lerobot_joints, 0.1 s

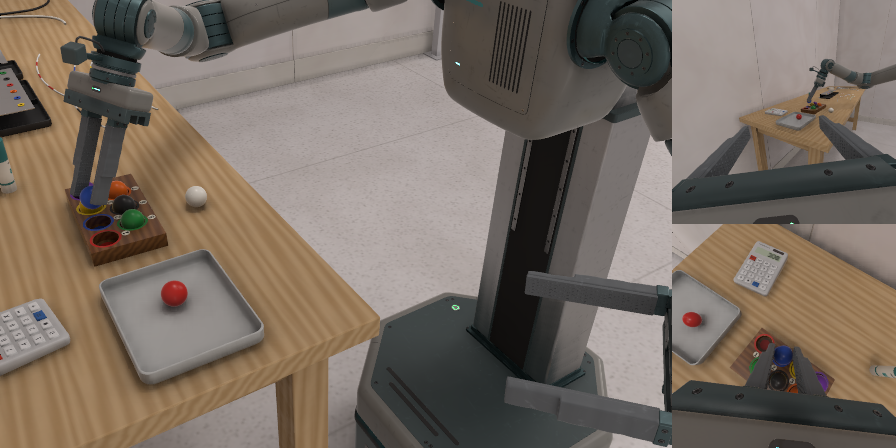R joints 65 35 -53 100 59 -89 -153, 727 -177 79, 42 19 -89, 42 -91 0, 33. L joints -10 41 44 112 120 -75 133, 471 442 171, 62 -78 -7, -78 -62 8, 128. Torso joints 608. Camera 868 733 608, -44 -70 -57, -85 53 1
{"right_j1.pos": 64.8, "right_j2.pos": 35.1, "right_j3.pos": -53.4, "right_j4.pos": 100.0, "right_j5.pos": 58.8, "right_j6.pos": -89.2, "right_j7.pos": -153.0, "right_grip.pos": 26, "left_j1.pos": -10.0, "left_j2.pos": 40.9, "left_j3.pos": 43.8, "left_j4.pos": 112.2, "left_j5.pos": 119.8, "left_j6.pos": -75.1, "left_j7.pos": 132.9, "left_grip.pos": 100, "t1.pos": 608.5}

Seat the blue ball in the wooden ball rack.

{"right_j1.pos": 63.0, "right_j2.pos": 35.3, "right_j3.pos": -54.0, "right_j4.pos": 99.7, "right_j5.pos": 57.7, "right_j6.pos": -87.2, "right_j7.pos": -153.8, "right_grip.pos": 18, "left_j1.pos": -10.0, "left_j2.pos": 40.9, "left_j3.pos": 43.8, "left_j4.pos": 112.3, "left_j5.pos": 119.8, "left_j6.pos": -75.1, "left_j7.pos": 132.9, "left_grip.pos": 100, "t1.pos": 608.4}
